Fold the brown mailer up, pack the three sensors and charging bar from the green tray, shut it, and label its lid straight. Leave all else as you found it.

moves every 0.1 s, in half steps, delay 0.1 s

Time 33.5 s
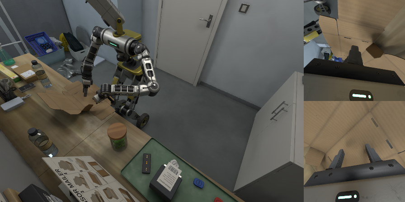C546 R387705456481591463462528588065e374691534 L423697435456584532435495424000e518659432

R480498499506544450500 L501522614481512515500
R480502499506544452497 L499522614481512515500
R480508499508544452500e496498500 L499522614481512515500
R484510497508544450496e472492509 L499526610479512517500
R490514494506546450500e467494520 L492538586467518526500
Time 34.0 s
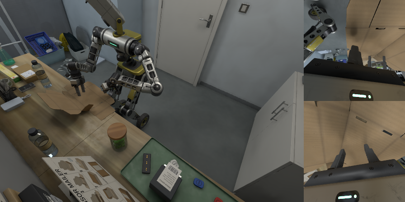C546 R382704456513595471515527595058e379692532 L425703466448583522430473434000e523666437

R500518494506546450496e477500523 L483550557452526536500
R506520494506544450500e499508520 L474554533444530543500
R506518494506540454500 L467550518440532543500
R506520496505526472500 L456544500440532543500
R502520498502510490500 L449536486448528538500e497522524
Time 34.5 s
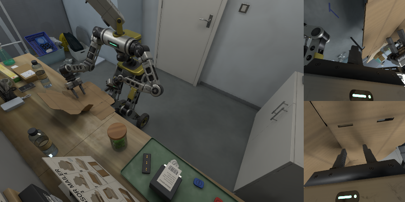C546 R382708454542584465560503580050e376693537 L419716481426567504435430472000e525678449

R500514500 L467522488467518524500
R498510500
hold
L500502494
L498500496
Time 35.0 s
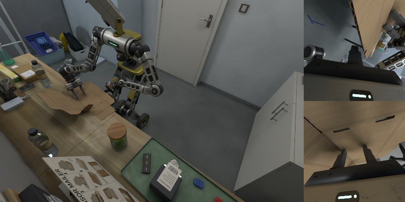C546 R382710454545581463564500577050e377694537 L413720480415553500447415500000e525682453

L496484494
L494466492
L491456486
L489450484
L485446483
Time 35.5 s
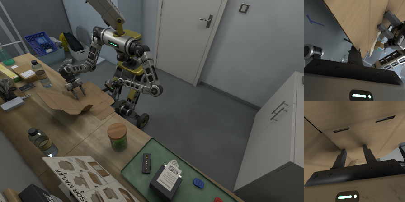C546 R382710454545581463564500577050e377694537 L412715479415553500447415499000e524680450

L479442479e476482467
L475448473
L470458467
L466468462
L464478460
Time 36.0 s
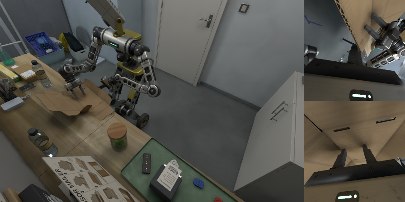C546 R381709453545581462564500577050e377694537 L408703474416554500446416499000e519675443

L466488460
L468496461
L472500465
L477504473e486494491
L483508481
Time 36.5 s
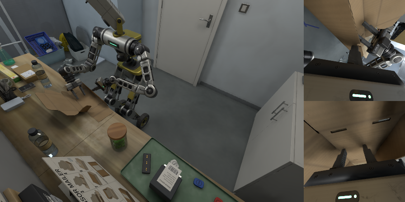C546 R381710454545581463564500577050e377694537 L400701465416553500447416500000e514673438

L489508484
L494504490
L500502492502496498500
L526494497523488485500
L558488501547480472500
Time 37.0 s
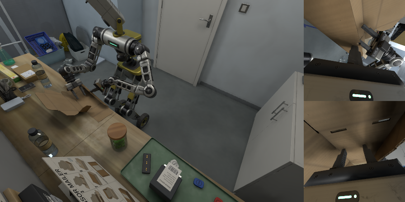C546 R381710454544581462564500577050e377694537 L398702463415553500447416498000e512672438

L598498503564474463500
R502510504 L624512500572470457500e588424494
L615516483570472457500
L594512464566474461500
L580508448564474463500e553456514
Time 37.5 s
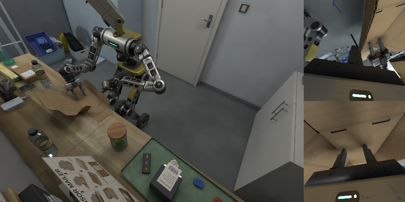C546 R382710454545581462564500577050e377694537 L423702462435574519430452446000e529656435

L575508438560476465500e539474516
L566516445547482474500
L549532468524490489500
L521528477
L482496465
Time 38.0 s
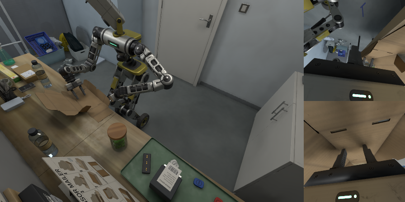C546 R382710454545581462564500577050e377694537 L441706449448574542436499423000e539649439

L452468456
L438462465500500498500
L435468481
L430476503
L433486523
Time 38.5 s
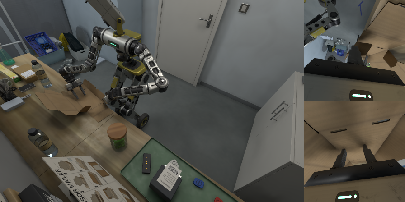C546 R382710454545581463564500577050e377694537 L430701441449574543436500423000e529653434

L446496535
L460504542
L474510543
L488512539
L495510524
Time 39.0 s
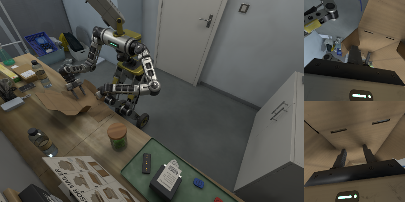C546 R382710454545581463564500577050e377694537 L417700450449574542436500423000e518658431

L502496498
L510470463e510474492
L504464452498500498514e497474488
L479488471494500492500
R498490506502498502492 L456512494489500486529
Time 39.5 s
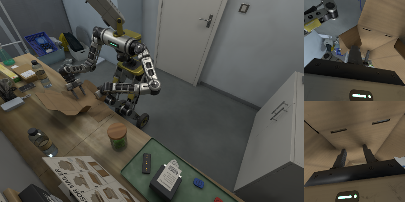C546 R382710454545581463564500577050e377694537 L418696447449575542437500423000e518655430

R489450513504498506500e462480496 L448522500487500485500
R469418523504498508483e422460504 L450522500487500487514
R450420538504500508500e405450520 L450520502487500487500
R434442551504500506492e406446542 L450522502487500487515
R425466560506498504500e411444560 L452524504487500485500
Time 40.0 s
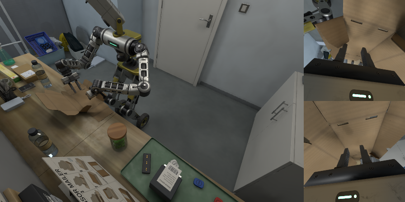C546 R375697459541585465564501577033e364687539 L405701446459585534436500423043e500657427

R415484556506498504492e425446564 L458528506487500485514
R408496544504500506500e439446557 L464536510487500487500
R407510520504500506492e459454528 L476538509492500490500
R407524486504500506500 L490530506496500494500
R414534458506500506492 L498520500
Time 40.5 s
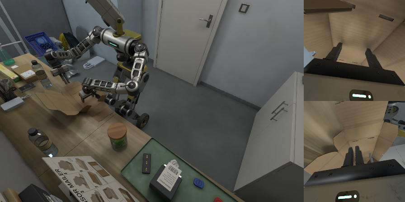C546 R352693471537588470563500577008e345673553 L395709448471592525436500423072e483658428

R421538442506500508500 L500510500
R439534447
R471520471502500504500
hold
R500500498 L500510500
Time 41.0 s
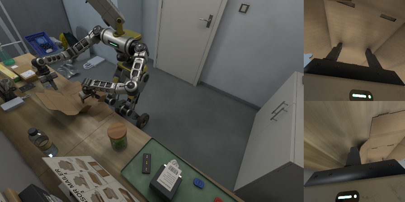C546 R335701460533590473563499577000e345667539 L395710448471593524436500423072e482658429

hold
R509516486500502500500
R528550463500506500500
R540552464500506500500
R538508498
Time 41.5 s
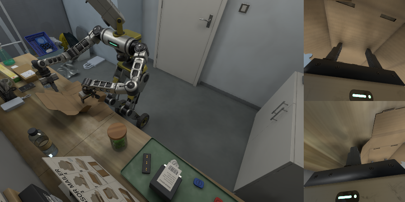C546 R338705457532591473565500576000e347669537 L395710448471593524436500423072e482658429

R537466530
R550454542
R563458527
R568466499
R563478475500500498500
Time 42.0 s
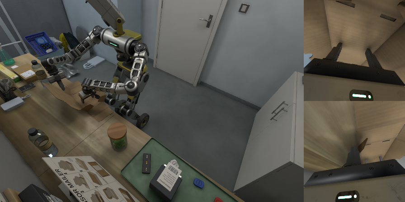C546 R351700461531591472566501575000e348673543 L395710448471593524436500423072e482658428

R552494462
R538506456
R526518455
R514520463
R505516476
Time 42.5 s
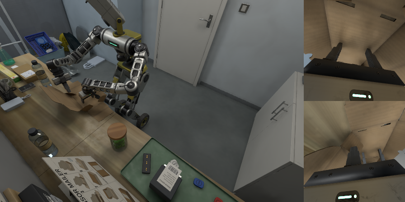C546 R363698452532591472566500575000e352674535 L395710448471593524436500423072e482658428

R490498504
R468474546e472492539
R443466569
R427476565
R439494563
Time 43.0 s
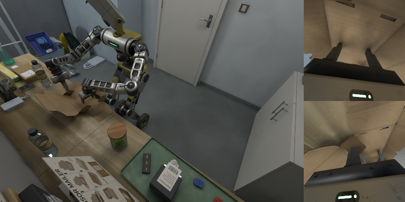C546 R358696458531591472566500575000e349673540 L395710448471593524436500423072e482658428

R477510573
R512518584
R530520585
R540518580500500498500
R548516576498500494500
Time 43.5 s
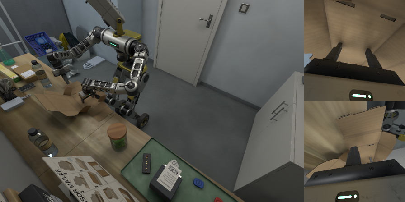C546 R353697478532590471566501575000e346675560 L395710448471593524436500423072e482658428

R553514572491500488500
R555512568485500481500
R553510566481500475500
R553510564479498475500
R552524548481498479500
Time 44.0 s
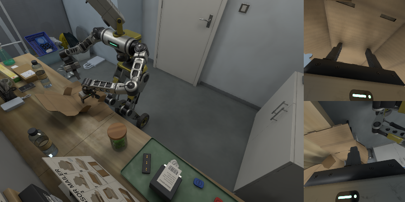C546 R367701497543582462567500575000e352675587 L395710448471593524436500423072e482658428

R553550512
R535546478
R498504456
R475468445
R481456439
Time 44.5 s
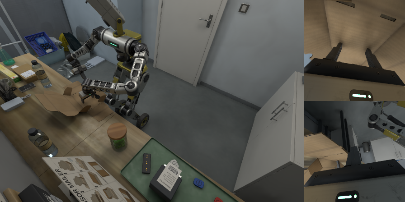C546 R377707498550574456566500575000e359679593 L395710448471593524436500423072e482658428

R501460436
R519470435
R535482440
R544494452
R547506468 L500510500500500500500
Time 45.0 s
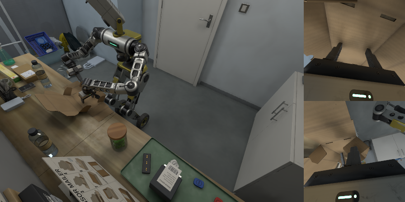C546 R378698482550575456566500575000e355683573 L395710448471593524436500423072e482658428

R545514482
R536516492
R522512497
R492496506
R455474526
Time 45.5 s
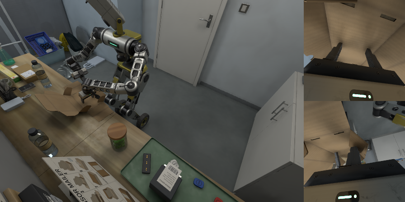C546 R388701477550575456566500575000e358686568 L395710448471593524436500423072e482658428

R428464547
R427472563
R447486557
R475496529
R494500506
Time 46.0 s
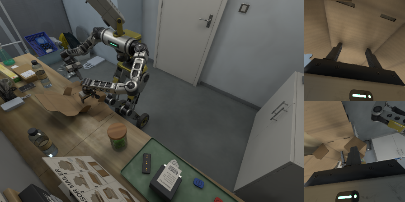C546 R374694489550574456566500575000e353678581 L395710448471593524436500423072e482658428

hold
hold
hold
hold
R498504498
hold
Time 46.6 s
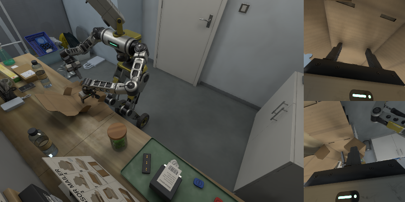C546 R373694490550574456566500575000e352678582 L395710448471593524436500423072e482658428

R498502500
hold
hold
R473510517475494521500e520496551
R448518536450486542500e547492598
R440522547440480551500e579504608
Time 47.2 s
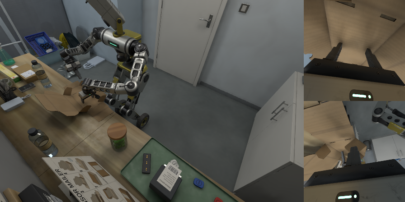C546 R371695491547574451564509576000e354678586 L395710448471593524436500423072e482658428

R444524547438480553500e602514593
R472532547440482551500
R502540548446484547500
R522544537448484544500
R527548517450486544500
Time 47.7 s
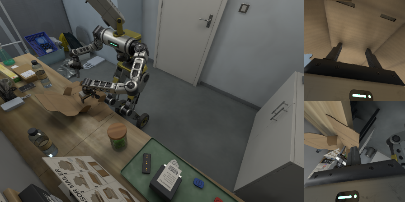C546 R361702505527555421532572561000e382681610 L395710448471593524436500423072e482658428

R530552497452486544500
R528552467460486538500
R523546439467490530500
R514526415483494517500
R508504410
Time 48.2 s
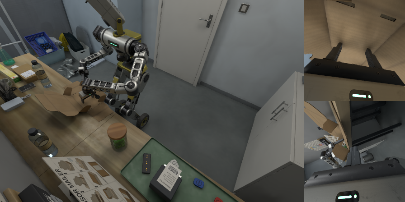C546 R368715500522527406497596527000e405690604 L395710448471593524436500423072e482658428

R501482442
R497470482500500500500
R500460496
R502454494500498500500
R507450486500490500500
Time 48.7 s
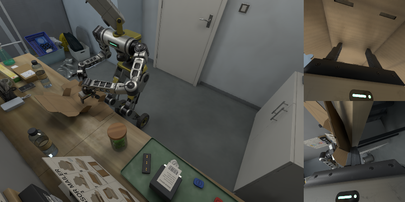C546 R369711488522526406494597525000e400694597 L394710448471593524437500423072e482658428

R515454475500482498500
R520464465500476498500e454510466
R524472463498474498500e456512458
R526484465498476498500
R525494469500480500500
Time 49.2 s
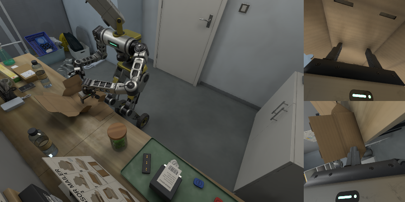C546 R373701481537526411490596524000e390695592 L394710448471593524437500423072e482658428

R519500477500488500500
R513502485
R510502492
R502502498500500500500
R477500519
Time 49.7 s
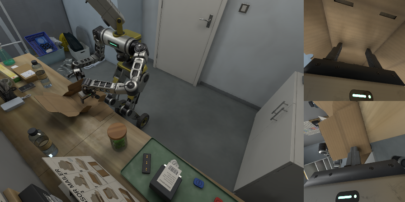C546 R378700476546526415488597523000e385696586 L394710448471593523437500423072e482658428

R452502540
R438518545
R440530535
R463522518
R486508507
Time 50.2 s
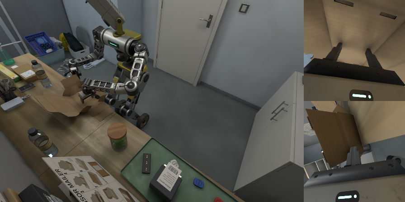C546 R366703485546526415488597523000e382694590 L394710448471593524436500423072e482658428

hold
hold
R459492490501514518500 L510466498
R419480480502528536520 L520424489500500500505
R405474476500532544500 L527404473500500500500
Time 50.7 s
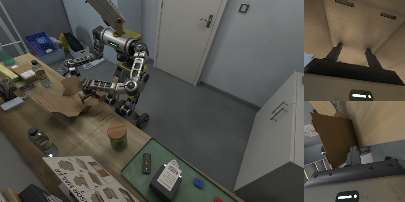C546 R361704485541528413484596524000e381693590 L395708448472593524436500423072e483657428

R411476478500532542540 L538418460500500496520
R443484487501520526537 L550438446493498486500e525452483
R480494497500508508500 L557458437489496476518e515450485
L557488435487496471500
L553512441487496473500
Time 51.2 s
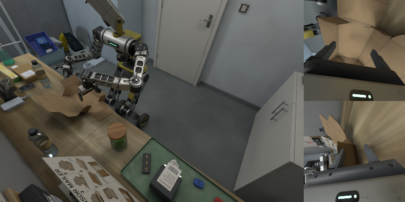C546 R344699480513537408463588530057e377692589 L406689436480596519438502422110e489645423

L534522464491496482500
L514522489
L506518508498500500500
L509512514
L509516514496500502500
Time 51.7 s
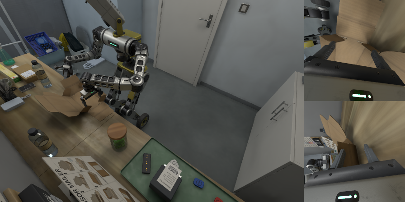C546 R344699481513536408464588530057e377692589 L414692428491599512440504420110e491644423

L502516510494502504492
L500518506
L500520504500500500484
L498524506
R502498498 L496522506502500500481
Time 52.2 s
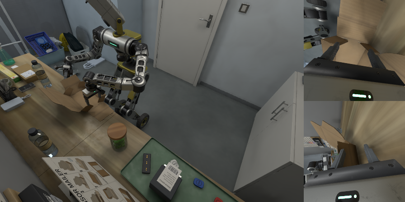C546 R344699481513536408464588530057e377692589 L415694430489599508440499420085e493645423

R510488492502500504500 L496526508
R519476483504500506500 L494526506502502500481
R531470471504500504500 L494530506502506500500
R540468464 L496528506502508500483
R548472458e505514468 L496532504502506498500
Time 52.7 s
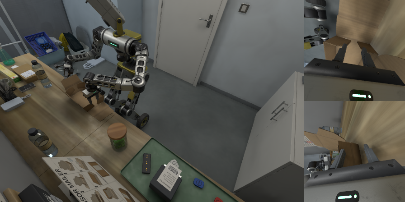C546 R348694477512538409461587531057e376692588 L414696431488599508439499421045e493646423

R552478458e510518461 L496526504500504498489
R546488460504500504500e506514464 L496528504
R538496466508500510500e502510466 L498522502
R533502470513500515500 L498520502502500500500
R531510475517498519500
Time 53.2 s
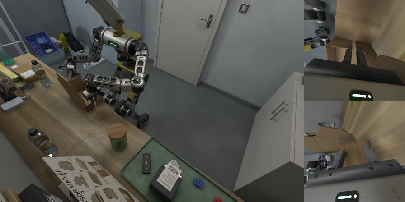C546 R360689467510542410458584534057e377696578 L414699431489599508436499423014e492647424

R527518477521498525500
R523524481525500531500 L500518502502500500503
R517528485530500535500 L500518502502500500503
R512532489532498537496 L500518502502500498503
R506532494534498540500 L500520502500500498497
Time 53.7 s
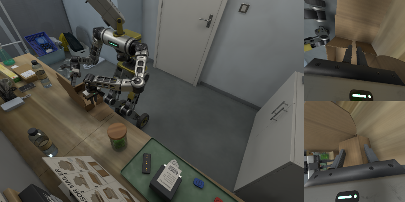C546 R367694462497561420440562550057e375697567 L414699431488599509437499423015e492647424

R504532496536500542492
R500530500534500540500
R498532500532500537490
R494534502527500531500
R496538500523498523490
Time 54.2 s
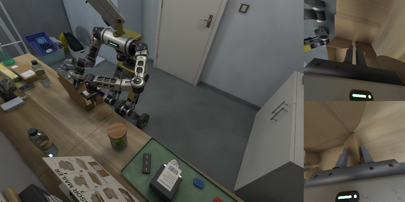C546 R367701461471576442424519563038e372695555 L414699431489599508437499423011e492647424

R492534504515500515500
R496528502508500508509
R498514498504500504500
R502500496502500500482
R498496500
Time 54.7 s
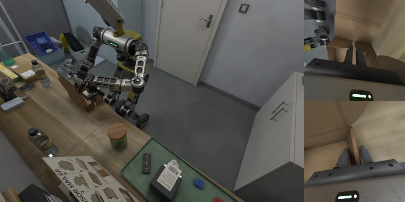C546 R367707462460577451423500564038e372695552 L414699431489599508437499423011e492647424

R488496507500500500473
R486502509 L500516502
R492504506
R494510504
R494516502502500500500 L502516502502500498500
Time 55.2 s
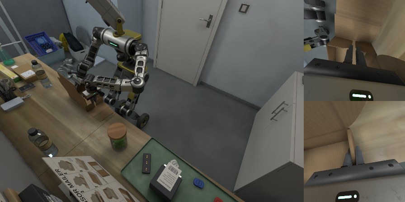C546 R365706463460577451423500563010e371695553 L413699431488599508437499423011e492647424

R494520502
R496520502502500500516
R496520502506500504500 L500516502
R496520500508500508515
R496516498506500510500
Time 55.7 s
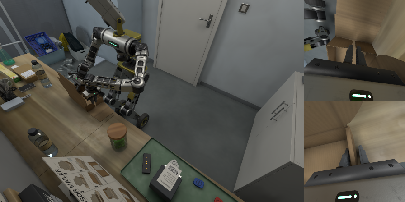C546 R365709463459578452423498563026e371695553 L414699431489599508437499423011e492647424

R496516498504500508500 L500516502
R498516498504500506500
R500512496500500502514
R500500496494500494500
R500488496487500489500
